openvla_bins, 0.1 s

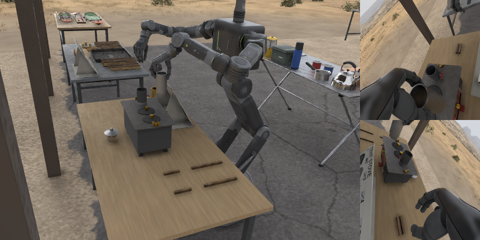R -238 -387 1929, -4 89 46, -37 41 -84, 34, tips 15 22 124, 24 71 125, 6 72 125, -10 40 66, -21 39 60. L -95 -223 1528, -3 89 45, 94 18 -29, 48, tips 15 -13 124, 24 -76 125, 6 -76 125, -10 -43 56, -22 -42 50. Base. Camera 883, 4 -89 -45

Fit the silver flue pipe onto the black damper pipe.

128 128 128 128 128 128 90 128 128 128 128 128 128 128 128 128 128 128 128 128 128 128 114 119 135 127 122 126 89 128 128 128 128 128 128 128 128 128 128 128 128 128 128 128 128 128 128
